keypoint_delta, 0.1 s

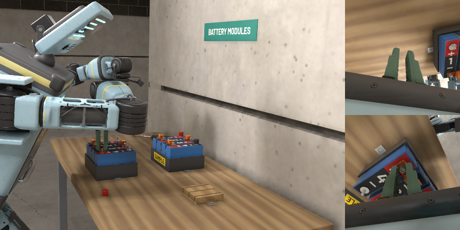R -250 373 1414, 0 100 1, -100 0 -5, 14. L -221 298 1731, -1 100 0, -2 0 -100, 13. Base. Camera 495, 0 17 98, 100 -3 0

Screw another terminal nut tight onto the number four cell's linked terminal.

R500500500500500500500500500 L500500500 B500500500
